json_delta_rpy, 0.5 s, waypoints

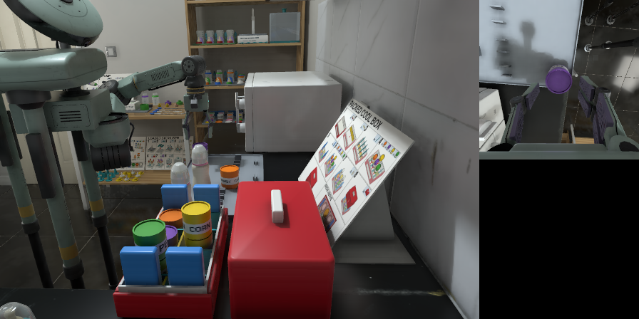R 491 207 107, 0 -1 -100, -100 9 0, 70. Base. Camera 514 -997 451, 10 93 -35, 99 -12 -3

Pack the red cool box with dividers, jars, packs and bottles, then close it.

{"arm": {"position": {"x": 0.0, "y": -0.3, "z": -46.2}}, "base": {"forward": -0.2, "left": 0.1, "turn_left": 0.0}}
